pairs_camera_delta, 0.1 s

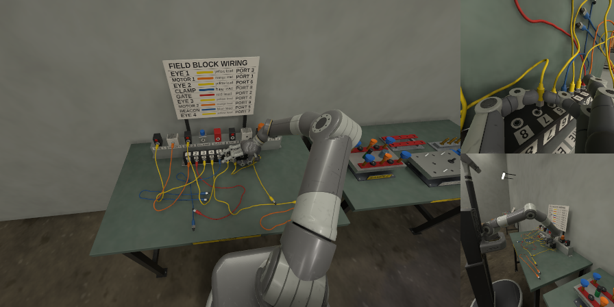R 34 53 1011, -60 63 48, -78 -35 -51, 6, tips 0 -10 158, 30 95 175, 0 20 161, -30 96 175. Base. Head -8 47. Camera 815, 0 -68 -73

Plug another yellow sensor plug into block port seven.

position x=+2 y=-3 z=+4 rotation rx=-2.0 ry=-0.7 rz=-1.4 grip=-6 thumb thumb_x=+0 thumb_y=+14 thumb_z=-9 index index_x=+0 index_y=+0 index_z=+0 middle middle_x=+0 middle_y=-23 middle_z=-13 ring ring_x=+0 ring_y=+0 ring_z=+0
